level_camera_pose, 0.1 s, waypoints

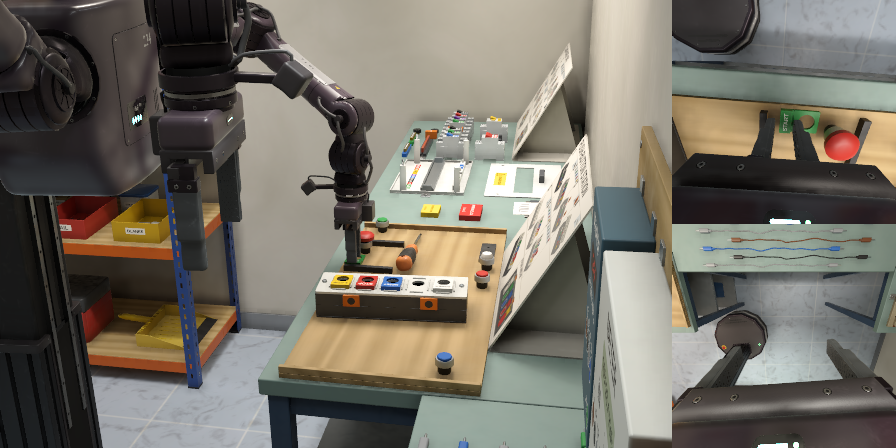R -125 284 743, 0 100 0, -14 0 -99, 110. L 8 677 1615, 0 100 0, 25 0 97, 23. Base. Camera 711, -1 35 94, 100 4 0
R469571436500600500486500401110 L502669654500600500525500597023 B500500500

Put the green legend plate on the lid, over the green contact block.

L502672654500600500523500597023 B500500499
